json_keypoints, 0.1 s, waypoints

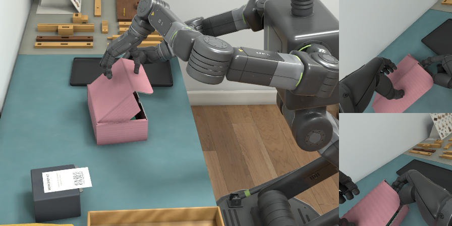R 561 -107 887, 65 46 -60, 58 -82 0, 2, tips 15 37 124, 24 56 126, 6 52 124, -10 42 57, -22 41 52. L 563 -17 949, -10 0 -100, -99 5 10, 65, tips 14 -7 124, 21 -87 126, 4 -86 126, -13 -86 122, -28 -88 109. Base. Camera 611 1386 1722, -12 -83 -55, -99 10 5
{"right": {"points": [483.2, -162.4, 959.4, 555.0, -98.4, 886.9, 567.6, -116.3, 886.9], "thumb": [14.6, 37.4, 124.2], "index": [24.4, 56.4, 126.2], "middle": [6.2, 52.2, 124.0], "ring": [-9.8, 42.4, 57.0], "little": [-21.7, 41.3, 51.7]}, "left": {"points": [575.1, -17.4, 1068.2, 521.1, -14.8, 953.0, 605.4, -19.0, 944.6], "thumb": [14.3, -6.9, 124.4], "index": [21.0, -87.4, 125.7], "middle": [4.1, -85.9, 125.6], "ring": [-12.6, -86.0, 121.7], "little": [-27.7, -87.6, 109.0]}, "base": [0.0, 0.0, 0.000]}

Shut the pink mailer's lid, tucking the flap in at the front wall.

{"right": {"points": [482.9, -162.3, 959.6, 553.3, -96.2, 886.9, 569.8, -120.0, 887.0], "thumb": [14.9, 34.7, 124.4], "index": [24.6, 60.2, 126.3], "middle": [6.5, 55.4, 124.0], "ring": [-9.8, 42.4, 58.0], "little": [-21.4, 41.4, 52.8]}, "left": {"points": [575.3, -17.5, 1065.4, 531.9, -15.3, 949.2, 594.4, -18.4, 942.8], "thumb": [16.2, -24.1, 123.3], "index": [21.0, -79.6, 125.7], "middle": [4.1, -80.4, 124.7], "ring": [-12.7, -85.7, 121.7], "little": [-27.8, -87.6, 109.0]}, "base": [0.1, -0.1, 0.000]}
